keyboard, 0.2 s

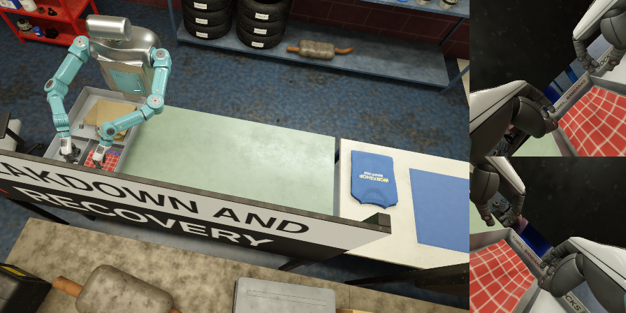R -825 1420 710, 8 98 -16, 1 -16 -99, 15, tips 13 31 122, 24 62 127, 3 61 126. L -674 1418 680, -14 98 -12, 35 16 92, 13, tips 14 -33 124, 22 -61 126, 4 -61 125. Base. Camera 1585, 4 89 46, 100 -5 0

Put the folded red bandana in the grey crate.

R> a5 r15 w19 i2 z12 thumb 0 -2 1 index 0 2 0 middle 1 3 0 L> d13 r15 w17 i1 l1 z12 thumb 0 2 0 index 0 -3 0 middle 0 -2 0
